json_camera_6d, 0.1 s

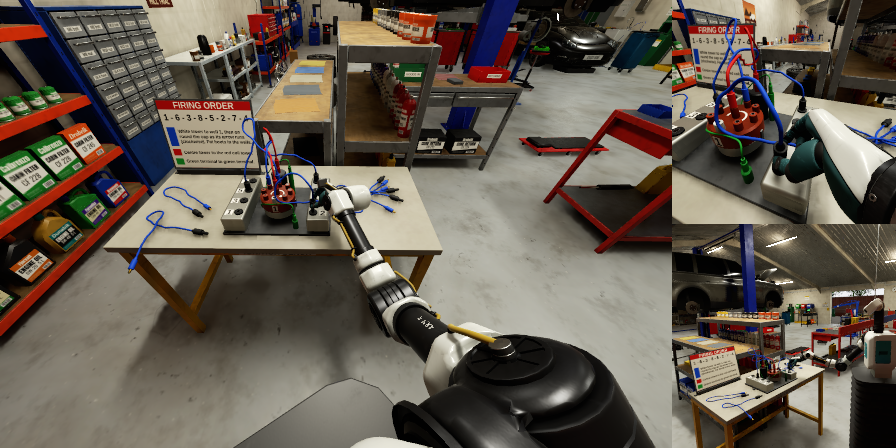R -81 -77 844, -64 45 63, -2 -82 57, 6, tips 15 32 124, 16 63 125, 7 45 63, -10 43 56, -22 42 51. Base. Head -30 42. Camera 652, 1 -73 -69
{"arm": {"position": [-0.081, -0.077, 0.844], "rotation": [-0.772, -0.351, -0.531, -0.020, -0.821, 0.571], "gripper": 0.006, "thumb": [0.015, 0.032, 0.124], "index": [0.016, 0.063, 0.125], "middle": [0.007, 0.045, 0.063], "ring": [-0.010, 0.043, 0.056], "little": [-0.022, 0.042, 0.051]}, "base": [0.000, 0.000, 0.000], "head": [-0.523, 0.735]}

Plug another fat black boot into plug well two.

{"arm": {"position": [-0.082, -0.080, 0.842], "rotation": [-0.774, -0.352, -0.526, -0.020, -0.817, 0.576], "gripper": 0.000, "thumb": [0.021, 0.071, 0.103], "index": [0.025, 0.018, 0.097], "middle": [0.007, 0.045, 0.063], "ring": [-0.010, 0.043, 0.056], "little": [-0.021, 0.042, 0.051]}, "base": [0.000, 0.000, 0.000], "head": [-0.522, 0.735]}
